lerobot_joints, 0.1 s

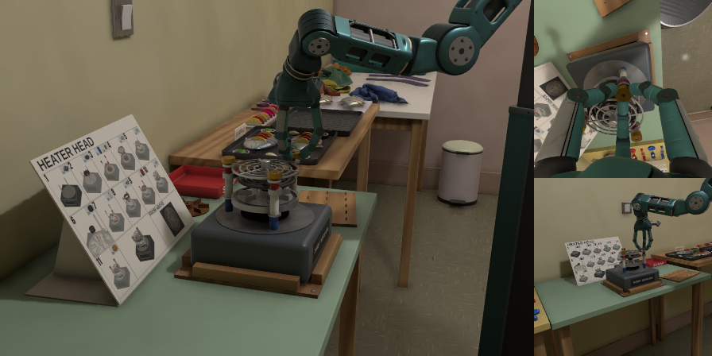R joints 32 33 71 -38 -92 -110, 467 -318 207, 1 0 -100, 30 95 0, 20, tips 0 -18 152, 16 9 152, -16 9 153. Torso joints 839. Base. Camera 1352 446 517, -69 -65 -30, -69 73 1
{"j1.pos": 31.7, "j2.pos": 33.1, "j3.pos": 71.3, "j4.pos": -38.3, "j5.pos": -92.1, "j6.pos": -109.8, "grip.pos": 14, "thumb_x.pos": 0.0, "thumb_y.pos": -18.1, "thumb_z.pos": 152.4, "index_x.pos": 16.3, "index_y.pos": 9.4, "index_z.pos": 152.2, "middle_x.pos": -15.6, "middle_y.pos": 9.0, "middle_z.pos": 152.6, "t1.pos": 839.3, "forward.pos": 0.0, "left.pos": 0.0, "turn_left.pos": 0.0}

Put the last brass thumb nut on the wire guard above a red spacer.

{"j1.pos": 31.7, "j2.pos": 40.8, "j3.pos": 56.8, "j4.pos": -39.8, "j5.pos": -103.9, "j6.pos": -85.5, "grip.pos": 3, "thumb_x.pos": 0.0, "thumb_y.pos": -7.8, "thumb_z.pos": 147.7, "index_x.pos": 2.8, "index_y.pos": 0.4, "index_z.pos": 145.2, "middle_x.pos": -1.7, "middle_y.pos": 2.1, "middle_z.pos": 145.6, "t1.pos": 839.2, "forward.pos": -0.1, "left.pos": 0.0, "turn_left.pos": 0.0}
